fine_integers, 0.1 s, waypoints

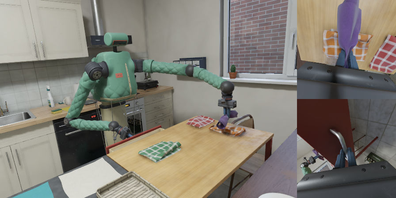R 462 -149 48, 74 42 -52, -57 -1 -82, 10. L 1013 281 244, 0 0 -100, -100 1 0, 11. Base. Camera 1664 -899 707, -77 60 -23, 63 78 -8
46221,-14884,4816,-16970,13290,-4576,978,101311,28119,24387,22148,-22263,-21,1068,0,0,0

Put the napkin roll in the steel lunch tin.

43333,-14481,4816,-16813,13382,-4459,0,101323,28131,24374,22222,-22134,52,809,45,5,-1
